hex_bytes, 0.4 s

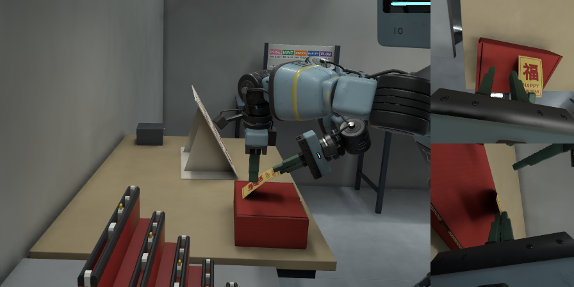R 175 340 1113, -88 47 3, -47 -88 1, 0. L 102 320 1017, 1 99 17, 5 -17 98, 29. Base. Camera 484, 1 24 97, 100 -4 0

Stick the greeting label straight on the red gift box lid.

8026997F5800800800FFF83EB71A2B99E8127CEBB7800800800
